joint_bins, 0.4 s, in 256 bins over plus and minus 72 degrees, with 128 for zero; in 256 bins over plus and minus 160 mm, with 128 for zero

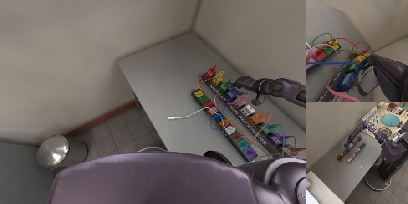R joints 84 84 -117 94 105 -17 -37, 446 -417 907, 13 -11 -99, 87 50 5, 2, tips 15 28 90, 16 49 91, 5 37 53, -8 36 48, -18 35 43. Torso joints 732. Base. Head 0 63. Camera 113 -4 1433, 45 0 -89, 0 -100 0

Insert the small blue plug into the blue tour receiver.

125 127 133 121 147 123 111 0 128 128 128 128 128 128 128 128 128 128 128 128 128 128 128 128 128 128 128 128 128
